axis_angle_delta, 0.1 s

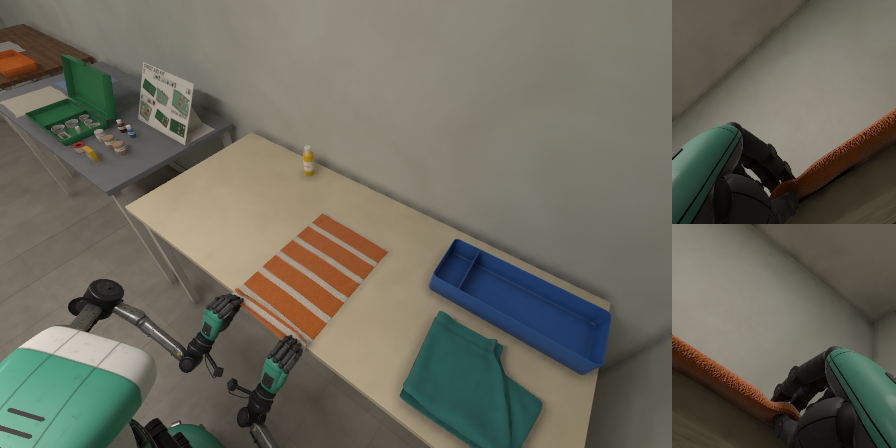R 550 -104 804, 99 5 -10, 10 0 100, 0, tips 15 46 121, 24 58 125, 4 59 124, -13 56 122, -28 57 109. L 547 118 805, 99 0 -11, -11 0 -99, 0, tips 16 -42 121, 21 -59 125, 5 -57 124, -12 -54 122, -28 -56 109. Base. Camera 304 -437 1761, 55 39 -74, 59 -80 1

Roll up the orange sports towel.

right position: -0.1 0.0 -0.2; rotation: 0.01 0.98 -0.18 0.3; thumb: 0.6 3.1 -1.9; index: -0.4 -2.4 -1.1; middle: 0.1 -1.2 -0.5; ring: 0.1 -0.2 -0.1; little: 0.0 -0.1 0.0
left position: 0.0 0.0 0.0; rotation: -0.20 0.98 0.04 0.2; gripper: 0.0; thumb: 0.5 -3.4 -2.0; index: -0.2 2.6 -1.2; middle: 0.0 1.0 -0.4; ring: 0.0 0.2 0.0; little: 0.0 0.3 0.0
base: 0.0 0.0 0.0
